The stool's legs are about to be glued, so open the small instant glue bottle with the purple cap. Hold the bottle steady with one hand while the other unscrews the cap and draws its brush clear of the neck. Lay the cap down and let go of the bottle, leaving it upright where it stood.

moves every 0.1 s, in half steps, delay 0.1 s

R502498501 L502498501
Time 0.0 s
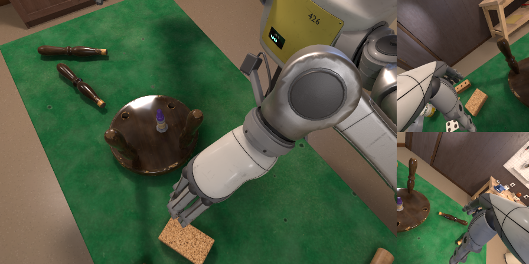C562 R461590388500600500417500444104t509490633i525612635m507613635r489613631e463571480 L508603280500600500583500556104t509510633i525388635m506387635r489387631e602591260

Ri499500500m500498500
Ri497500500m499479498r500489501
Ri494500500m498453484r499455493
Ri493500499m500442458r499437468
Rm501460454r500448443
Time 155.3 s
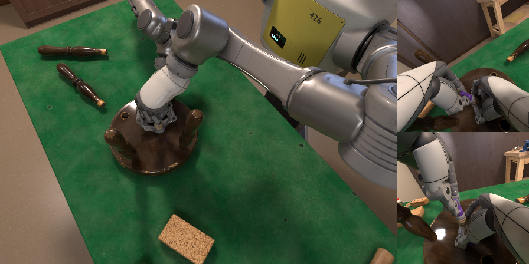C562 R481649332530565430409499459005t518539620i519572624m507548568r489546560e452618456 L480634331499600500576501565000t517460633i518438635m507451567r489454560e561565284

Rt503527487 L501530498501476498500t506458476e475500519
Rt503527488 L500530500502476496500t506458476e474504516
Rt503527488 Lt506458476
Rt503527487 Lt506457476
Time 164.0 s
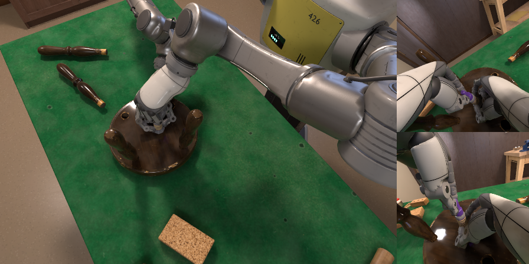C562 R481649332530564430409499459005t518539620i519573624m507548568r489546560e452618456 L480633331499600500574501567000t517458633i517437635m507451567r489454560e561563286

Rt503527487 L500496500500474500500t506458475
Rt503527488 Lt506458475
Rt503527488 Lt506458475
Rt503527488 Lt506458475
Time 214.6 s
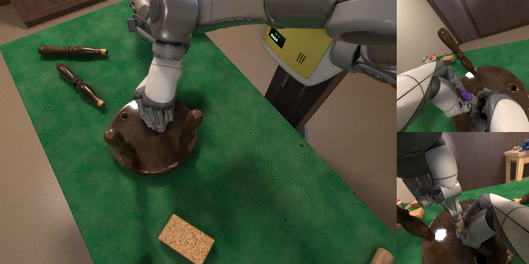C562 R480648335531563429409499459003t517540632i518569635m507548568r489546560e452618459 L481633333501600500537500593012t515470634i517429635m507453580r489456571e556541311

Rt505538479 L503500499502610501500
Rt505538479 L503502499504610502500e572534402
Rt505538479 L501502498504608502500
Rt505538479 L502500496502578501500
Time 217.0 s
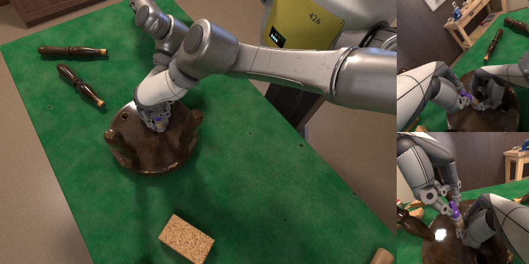C562 R480648334531564429409499459003t517540632i518569635m507548568r489546560e452618459 L480633333500600500597500524000t517460634i518436634m507453574r489456566e572548289

Rt505538479 Lt502481493m500500497r500499497
Rt505538479 Lt502481493m500500497r500499497
Rt505538479 L498502499501498498500t502481493m500500497r500499497
Rt505538479 L498502499501468498500t502481493i502514495m500500497r500499498e480488523
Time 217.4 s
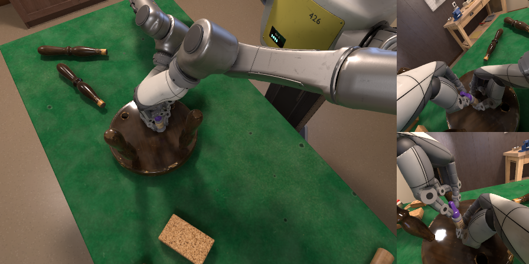C562 R480648334531564429409499459003t517540632i518569635m507548568r489546560e452618459 L480633333500600500597500525000t517460634i518436634m507453570r489455562e572548289

Rt505538479 L498502499500428500500t502481493m500499497r500499498
Rt505538479 L499502502500400500500t502481493r500499499e436466580
Rt505538479 L500500500500390500500t502481493r500499499
Rt505538479 L500500500498388499500t502481493e426476602
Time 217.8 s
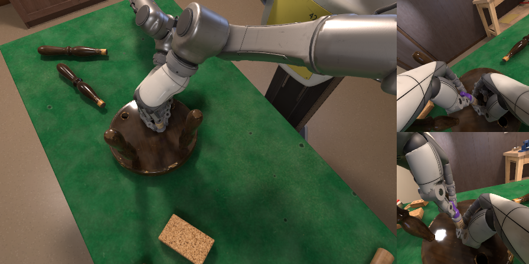C562 R480648334531563429409499459003t517540632i518569635m507548568r489546560e452618459 L480633333500600502565499576000t517460634i518436634m507452568r489454560e562543302

Rt505538479 L501502498496390498500t502481493
Rt505538479 L503502499496390498500t503481493
Rt505538479 L503502499496388498500e435512584
Rt505538479 L503502499499388497500
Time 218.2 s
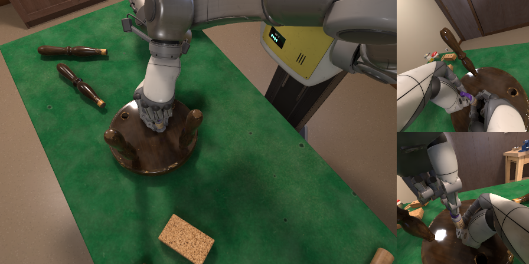C562 R480648334531563429409499459003t517540632i518569635m507548568r489546560e452618459 L480633333499600501492499600000t517460634i518437634m507452568r489454560e549542320

Rt505538479 L503502499499392497500e443528566
Rt505538479 L503500499499422497500e461516557
Rt505538479 L503494499499462497500e482502542
Rt505538479
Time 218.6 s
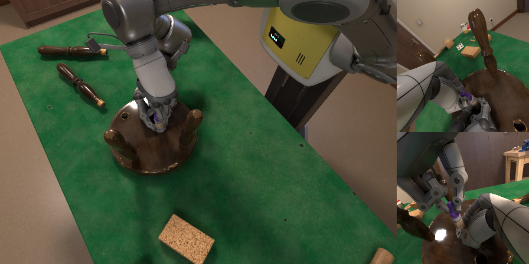C562 R480648334531563429409499459003t517540632i518569635m507548568r489546560e452618459 L480632333499600500442499581000t517460634i518436634m507452568r489454560e542544331

Rt505538479
Rt505538479
Rt505538479
Rt505538479 Lt503482494i501512496
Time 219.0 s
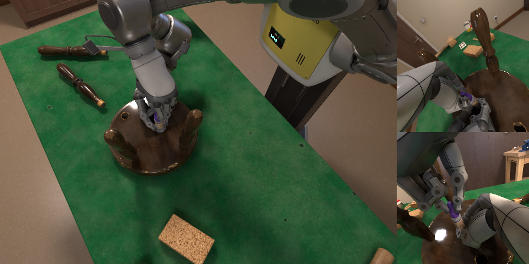C562 R480648334531563429409499459003t517540632i518569635m507548568r489546560e452618459 L480632333500600500441500581000t517460634i518437634m507452568r489454560e542544332

Rt505538479 L504498497t501492497i500506498
Rt505538479 L504500497t500501500i501500500
Rt505538479 L504502497i500499500
Rt505538479 L503502499500502500500
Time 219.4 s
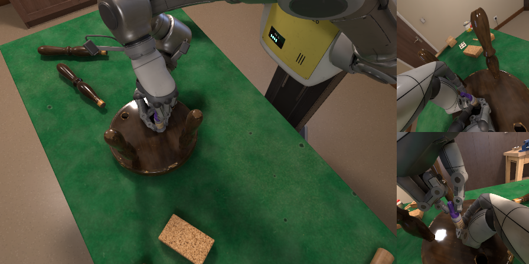C562 R480648334531563429409499459003t517540632i518569635m507548568r489546560e452618459 L481632333500600500441500581003t516463634i518436634m507452568r489454560e542544332

Rt505538479 L503502499500532500500t500499500i500499500
Rt505538479 L502500496500572500500t500501500i500498500
Rt505538479 L502500496500600500500t499503499i500496500e547468458
Rt505538479 L500500496500610500500i500497500
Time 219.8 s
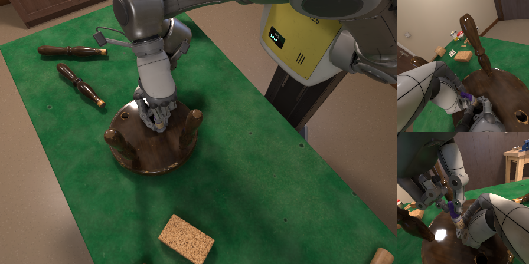C562 R480648334531563429409499459003t517540632i518569635m507548568r489546560e452618459 L481633333500600500480500598006t516464634i518433634m507452568r489454560e547540327

Rt505538479 L499500497502610501500i500499500
Rt505538479 L499500497502610501500t499503500i499500500m500501505r500502504e564492415
Rt505538479 L501500498501610503500i499499501m500502508r500503507
Rt505538479 L500500500501610503500i499499501m500501509r500502508
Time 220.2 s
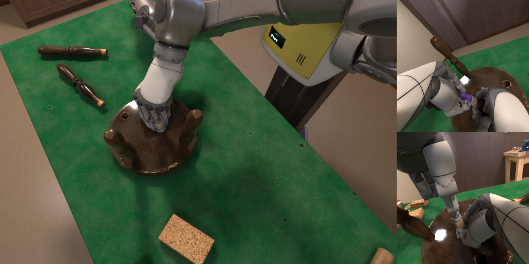C562 R480648334531563429409499459003t517540632i518569635m507548568r489546560e452618459 L480633333501600499555500584009t516467634i517431635m507453572r489456564e559538311

Rt505538479 L500500500504610502500t500501501i499499501r500501506e569530396
Rt505538479 L501500498504610502500m500499504r500500504
Rt505538479 L501500498504580502500t500501500
Rt505538479 L501500498502538501500m500500502
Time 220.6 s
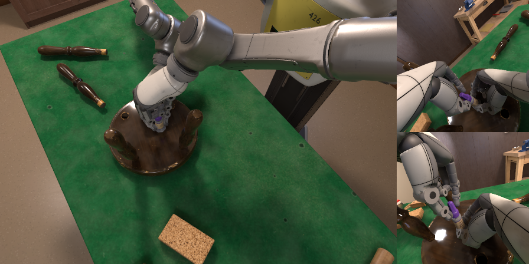C562 R480648334531564429409499459003t517540632i518569635m507548568r489546560e452618459 L480633333500600499596500528011t515469634i517430636m507453579r489456570e571544293

Rt505538479 L500500500502510501500r500500501
Rt505538479 Li500502499m500500501
Rt505538479 Lt500496501i500506500
Rt505538479
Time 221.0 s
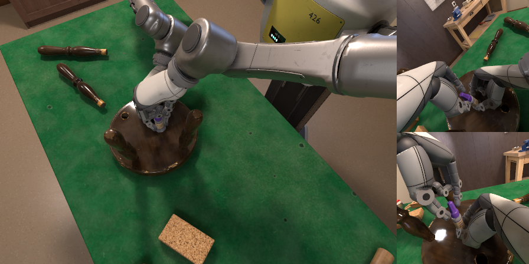C562 R480648334531563429409499459003t517540632i518569635m507548568r489546560e452618459 L480633333500600500597500524010t515468634i517432635m507453580r489456571e572545292

Rt505538479 Lt501495500i501505500
Rt505538479 Lt501494500i501506500
Rt505538479 Lt501494500i501506500
Rt505538479 Lt500498499i500503499
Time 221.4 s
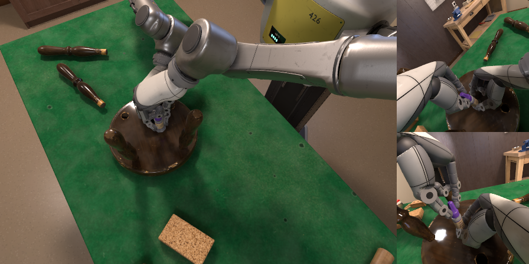C562 R480648334531563429409499459003t517540632i518569635m507548568r489546560e452618459 L480633333500600500597500524002t516463635i517437637m507453580r489456571e572545292

Rt505538479 Lt501491496i502510496m500500499r500500499
Rt505538479 Lt502483494i503517493m500500496r500500497
Rt505538479 Lt502480493i503520492
Rt505538479 L502498501500498500500t502480493m500500497r500500497
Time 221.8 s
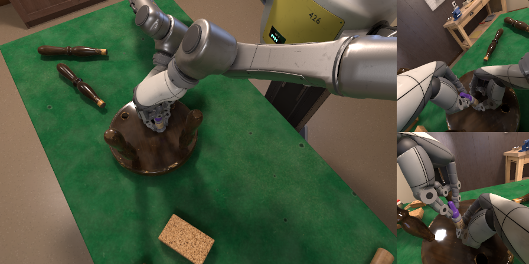C562 R480648334531563429409499459003t517540632i518569635m507548568r489546560e452618459 L480633333500600500597500524001t516462634i517438636m507453577r489456569e572545292

Rt505538479 L502500501500468500500t502480493i504520492m500500497r500500497e483488525
Rt505538479 L503500499500428500500t502480493m500500497r500500497
Rt505538479 L503500499500400500500t502480493m500500497r500500497e439466584
Rt505538479 L502500501498390499500t502481493m500500497r500499497
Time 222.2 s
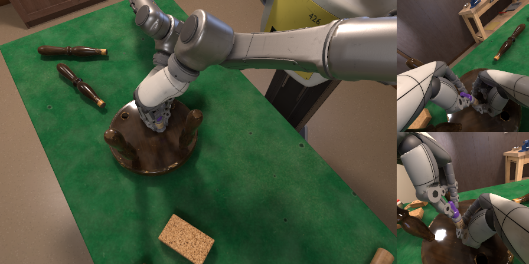C562 R480648334531563429409499459003t517540632i518569635m507548568r489546560e452618459 L480633332500600501579500562000t517462634i520438636m507453573r489456565e566541301

Rt505538479 L502500501498390499500t502481493m500500497r500499497e426478606
Rt505538479 L502500501498390499500t502480493m500500497r500499497
Rt505538479 L502500501498390499500t502480493m500500497r500499498
Rt505538479 L502500501499390497500e433518583
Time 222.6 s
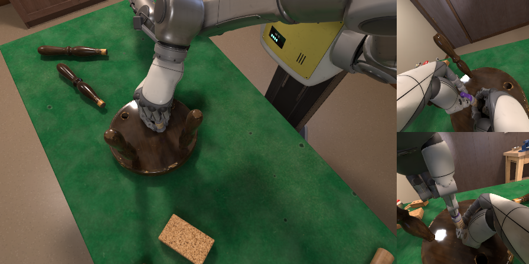C562 R480648334531563429409499459003t517540632i518569635m507548568r489546560e452618459 L480633332499600501522499598000t516462634i520438636m507453570r489455562e556538316

Rt505538479 L504500502499390497500t503480493m500499498r500499499
Rt505538479 L504500502499390497500
Rt505538479 L502498501499420497500
Rt505538479 L502494501499464497500
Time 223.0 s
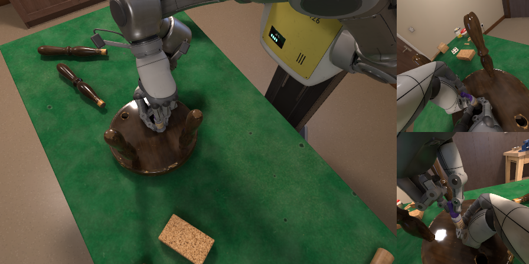C562 R480648334531563429409499459003t517540632i518569635m507548568r489546560e452618459 L480632333499600500444499583001t516462634i521438636m507452567r489454560e542544331

Rt505538479
Rt505538479 L503494499
Rt505538479 L503494499500500500500
Rt505538479
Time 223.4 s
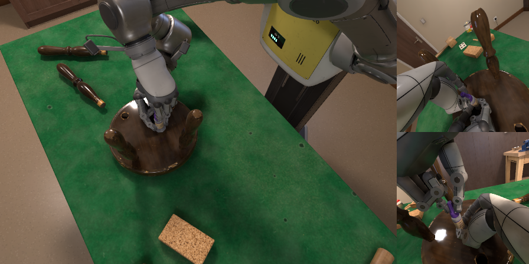C562 R480648334531563429409499459003t517540632i518569635m507548568r489546560e452618459 L481632333500600500441500581001t516462634i521439636m507452567r489454560e542544332

Rt505538479 Lt504482494i500519492r500499500
Rt505538479 L502496501t502492498i500508497
Rt505538479 L502500501t500500499i501500500r500501500
Rt505538479 Lt500501500i501499500r500501500
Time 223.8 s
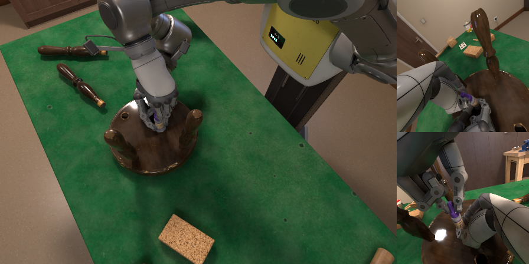C562 R480648334531563429409499459003t517540632i518569635m507548568r489546560e452618459 L481632333500600500441500581002t516463634i520437636m507452567r489454560e542544332

Rt505538479 L503500499i501500500
Rt505538479 L501500498500530500500t500501500i501500500
Rt505538479 L500500496500574500500t500502500i501499500
Rt505538479 L502500496502602501500t499505500i499494500m500501502r500500502e548468457
